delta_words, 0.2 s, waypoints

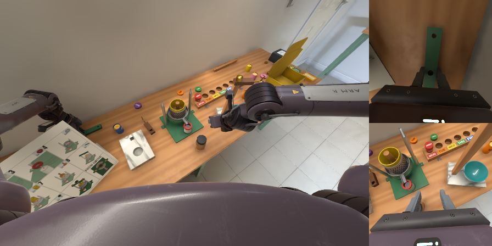R 146 470 320, -11 83 54, 98 0 20, 48. L -597 642 343, 0 100 0, -55 0 84, 30. Base. Camera 656, 0 84 54, 100 0 0

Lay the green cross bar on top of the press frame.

R right 0 L right 1 up 18 away 1 cw 1 close 8 B500500500
